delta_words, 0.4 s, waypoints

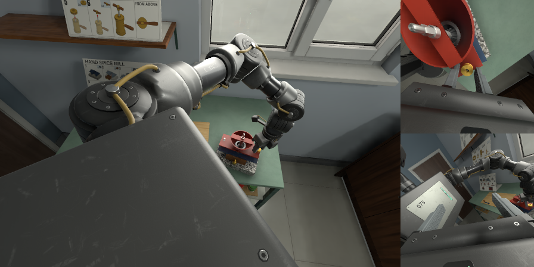R 321 225 -3, -79 7 61, 59 36 72, 110. L 266 695 421, -10 99 4, 90 7 43, 35. Head 60 54. Camera 827, 0 81 59, 100 0 0

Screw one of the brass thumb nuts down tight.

R right 0 tipaway 0 L right 0 tipaway 5 ccw 54 tipright 2 open 6
